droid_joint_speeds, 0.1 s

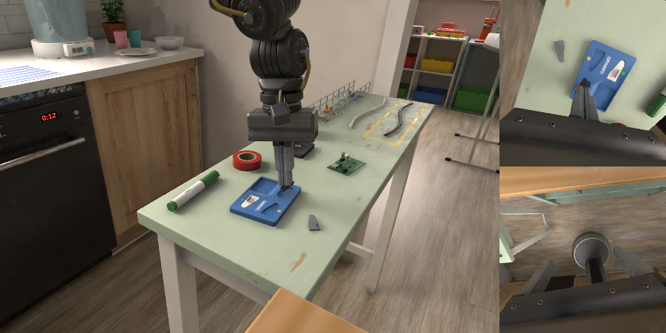R joints 139 -8 -128 101 -35 39 -158, 457 17 279, 0 0 -100, 0 -100 0, 110. L joints 93 53 -124 53 -55 23 15, 578 604 41, 15 -7 -99, -98 -13 -14, 0. Torso joints 773. Camera 750 105 341, -38 79 -47, 89 45 2

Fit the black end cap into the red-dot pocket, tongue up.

[0.00, 0.00, 0.00, 0.00, 0.00, 0.00, 0.00, 0.00, -0.07, -0.07, -0.10, -0.19, 0.09, 0.20, -0.35, 1.00, -0.001]
